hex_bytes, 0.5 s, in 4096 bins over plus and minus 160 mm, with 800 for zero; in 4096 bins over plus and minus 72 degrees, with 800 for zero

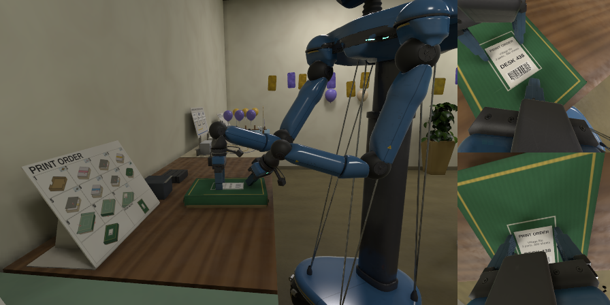R -47 332 1026, 0 100 0, 8 0 100, 82. L 75 326 1015, -48 69 54, 76 1 65, 0. Base. Camera 395, -1 19 98, 100 4 0

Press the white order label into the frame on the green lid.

7FB8027FF8068057FF38E800800800800800800FFF800800800
